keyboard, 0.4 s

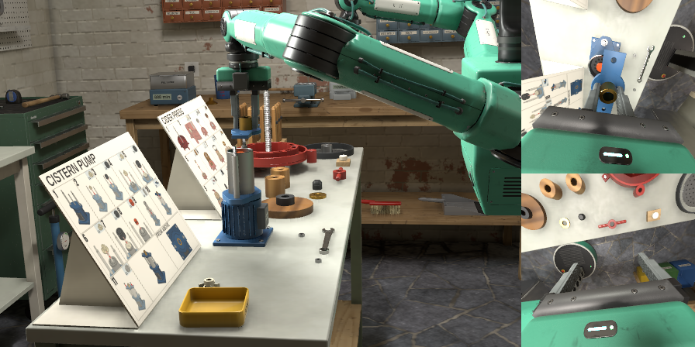R 250 200 2113, 0 100 0, 18 0 98, 110. L -42 248 1569, 0 100 0, 98 0 -17, 30. Base. Camera 521, -1 23 97, 100 4 0

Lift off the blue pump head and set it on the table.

R> s1 L> d35 f42 s58 x30
